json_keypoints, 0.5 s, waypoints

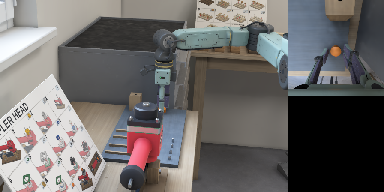R 586 -316 24, 0 0 -100, -25 -97 0, 44. Base. Camera 843 1219 628, -11 -93 -34, -99 11 3
{"arm": {"points": [586.0, -316.6, 144.0, 594.3, -285.2, 24.1, 578.2, -347.4, 23.9]}, "base": [0.0, 0.0, 0.000]}

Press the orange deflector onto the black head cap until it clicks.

{"arm": {"points": [585.9, -316.6, 144.0, 591.6, -295.4, 24.1, 580.8, -337.2, 23.9]}, "base": [0.1, 0.0, 0.000]}
